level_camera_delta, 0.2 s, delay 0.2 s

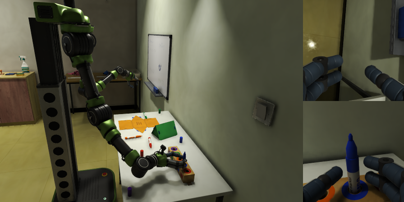R 178 619 822, 99 9 10, 11 -3 -99, 28, tips 0 -23 145, 12 22 147, -12 22 147. L -152 478 1764, 31 84 44, 88 -43 19, 29, tips 0 24 145, 12 -22 146, -12 -22 146. Base. Camera 1458, 1 34 94, 100 -3 0

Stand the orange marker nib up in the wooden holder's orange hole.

R460490524496498516501t500500500i500500500m500500500 L500500500500500500501t500500501i500500500m500500500 B500500500
